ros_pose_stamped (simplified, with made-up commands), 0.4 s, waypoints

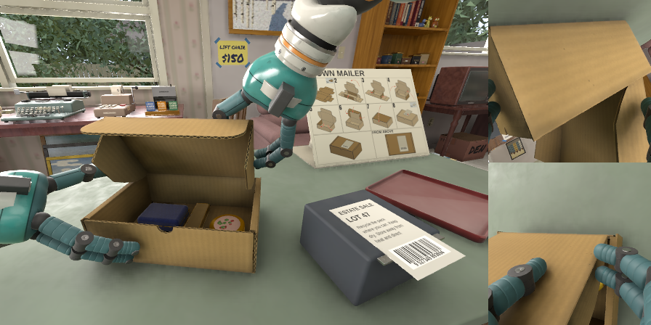R 498 -104 140, 49 29 -82, -22 -88 -43, 44, tips 0 -30 145, 12 30 147, -12 31 146. L 499 87 65, 36 -84 -40, 88 16 45, 126, tips 0 76 145, 12 -75 146, -12 -74 146. Base. Camera 193 -24 249, 89 -24 -39, -26 -97 0
right_pose: {position: {x: 0.4976, y: -0.1037, z: 0.1403}, orientation: {x: -0.941, y: 0.161, z: -0.227, w: 0.191}}
right_gripper: {position: 0.0438}
right_thumb: {thumb_x: 0.0000, thumb_y: -0.0301, thumb_z: 0.1452}
right_index: {index_x: 0.0115, index_y: 0.0303, index_z: 0.1470}
right_middle: {middle_x: -0.0115, middle_y: 0.0313, middle_z: 0.1462}
left_pose: {position: {x: 0.4991, y: 0.0868, z: 0.0652}, orientation: {x: 0.626, y: 0.557, z: -0.175, w: 0.517}}
left_gripper: {position: 0.1261}
left_thumb: {thumb_x: 0.0000, thumb_y: 0.0764, thumb_z: 0.1452}
left_index: {index_x: 0.0115, index_y: -0.0750, index_z: 0.1461}
left_middle: {middle_x: -0.0115, middle_y: -0.0739, middle_z: 0.1464}
base: {forward: 0.0000, left: 0.0000, turn_left: 0.000}

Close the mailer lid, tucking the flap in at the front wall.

right_pose: {position: {x: 0.4977, y: -0.1042, z: 0.1382}, orientation: {x: -0.941, y: 0.161, z: -0.227, w: 0.192}}
right_gripper: {position: 0.0420}
right_thumb: {thumb_x: 0.0000, thumb_y: -0.0286, thumb_z: 0.1446}
right_index: {index_x: 0.0115, index_y: 0.0301, index_z: 0.1470}
right_middle: {middle_x: -0.0115, middle_y: 0.0301, middle_z: 0.1461}
left_pose: {position: {x: 0.5123, y: 0.0949, z: 0.0607}, orientation: {x: 0.627, y: 0.570, z: -0.212, w: 0.486}}
left_thumb: {thumb_x: 0.0000, thumb_y: 0.0797, thumb_z: 0.1426}
left_index: {index_x: 0.0115, index_y: -0.0798, index_z: 0.1433}
left_middle: {middle_x: -0.0115, middle_y: -0.0789, middle_z: 0.1438}
